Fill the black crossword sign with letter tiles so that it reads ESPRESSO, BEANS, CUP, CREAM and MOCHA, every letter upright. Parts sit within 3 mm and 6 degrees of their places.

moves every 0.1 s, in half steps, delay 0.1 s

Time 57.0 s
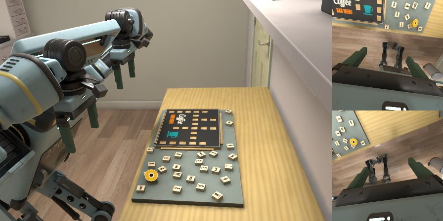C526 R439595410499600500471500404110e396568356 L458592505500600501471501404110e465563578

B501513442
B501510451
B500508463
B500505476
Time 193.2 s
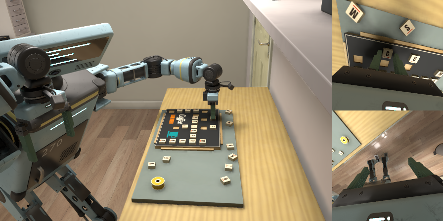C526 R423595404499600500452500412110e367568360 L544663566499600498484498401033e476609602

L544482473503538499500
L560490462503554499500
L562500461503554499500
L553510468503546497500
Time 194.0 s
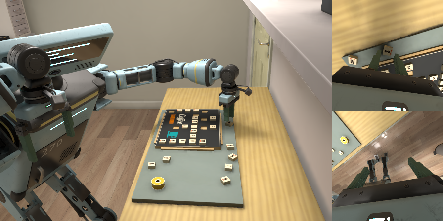C526 R424595404499600500453500412110e367568360 L561663555500600500436500423036e489609584

L502504501
hold
L500502500
hold
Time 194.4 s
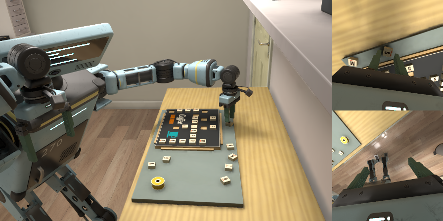C526 R424595404499600500452500412110e367568360 L561664555500600500436500423036e489609583

hold
hold
L498510499
L497522501
L499524502
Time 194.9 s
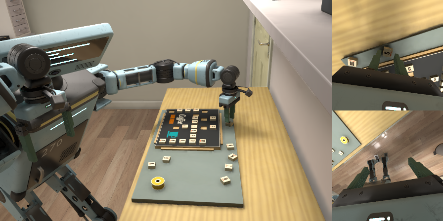C526 R423595404499600500452500412110e367568360 L561664555500600500436500423036e489610583

L500518500500498500500
L501510498
hold
hold
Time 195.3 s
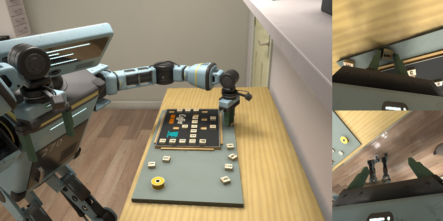C526 R424595404499600500452500412110e367568360 L561668555500600500437500423036e489611583

L500500500500500500464
hold
hold
hold
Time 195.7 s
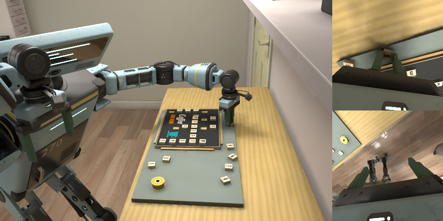C526 R424595404499600500452500412110e367568360 L561668555500600500437500423026e489611583

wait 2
L500488500
L497474501500502500500e495484507
L490466509500508500500
L478466515500518500500
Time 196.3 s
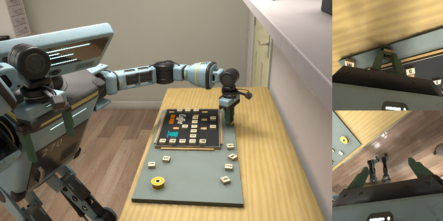C526 R424595404499600500452500412110e367568360 L560665555500600500436500424026e488609584

L457472529500534500500
L436476542500550500500
L420482555500564500500
L409488559502572501500
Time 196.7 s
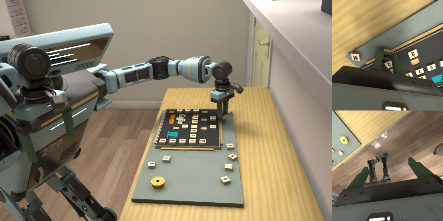C526 R424595404499600500452500412110e367568360 L552660561500600500419500441026e482608594

L409494559502572501500
L418498554500568500500
L430506546500556500500
L446514536500544500500
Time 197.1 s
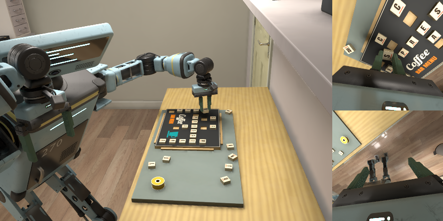C526 R423595404499600500452500412110e367568360 L531658575501600500400501495026e462607613

L464516524499530502500
L478516515499516502500
L491516507502508501500
L498514504
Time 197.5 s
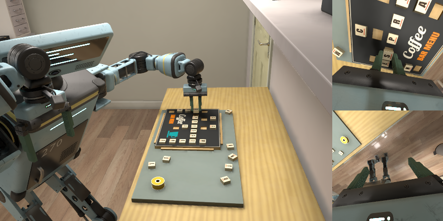C526 R423595404499600500452500412110e367568360 L524661579500600499401500514026e457606616

L502510501500500500500
L501506498
L500504500
L500502500
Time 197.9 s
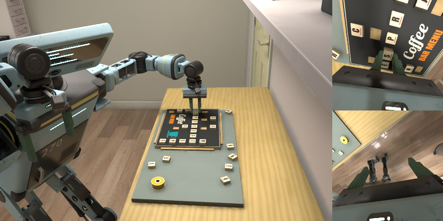C526 R424595404499600500452500412110e367568360 L524663579500600500401500515026e457607617

L500502500
hold
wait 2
L500502500501498503500
L501506498
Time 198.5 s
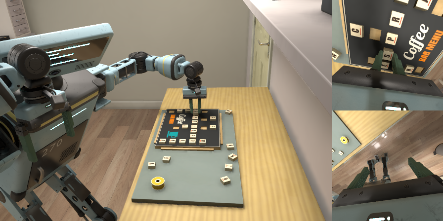C526 R424595404499600500452500412110e367568360 L524664579500600500401500515026e457607616

L501508498
L502508501
L500510500
L500510500500500500510
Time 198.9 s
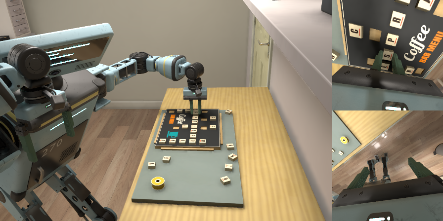C526 R424595404499600500452500412110e367568360 L524665579499600501401499514026e458607616

L500508500502500501507
hold
hold
hold
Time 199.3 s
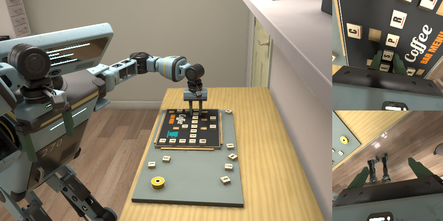C526 R424595404499600500452500412110e367568360 L524666579498600501401498514033e458607616

hold
L500488500
L501476498
L504472486498504499500
L509476469498508499503
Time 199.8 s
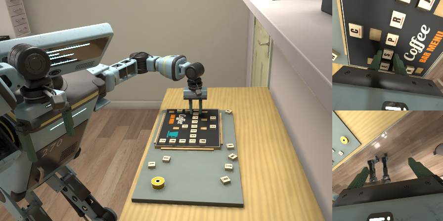C526 R424595404499600500452500412110e367568360 L524664579498600501401498514033e458607616

L516480442499514502500
L525486415500520500500
L533492392500526500500e571500446
L537494379500530500500e577498433
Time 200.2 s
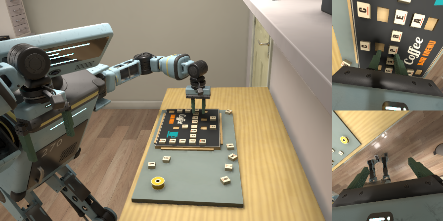C526 R423595404499600500452500412110e367568360 L528660567498600501403498524036e466607611

L539496373500532500500e577496422
L537502372498532499500
L537500372499532497500
L536502374499530497500
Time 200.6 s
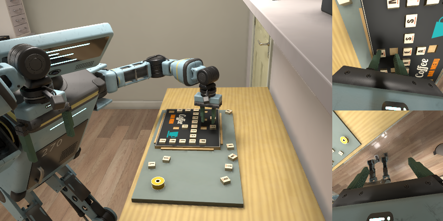C526 R424595404499600500452500412110e367568360 L536659540498600500411498546036e482607594

L539500373499530497500
L538500375499532497500
L536502380501530498500
L534504390500526500500e528496384
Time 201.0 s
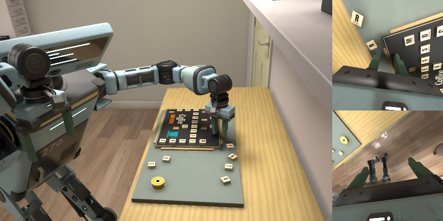C526 R424595404499600500452500412110e367568360 L545659513499600500424499565036e495608570

L528510408498522499500e516496402
L524512430499518497500
L516516452499512497500
L509516473499508497500
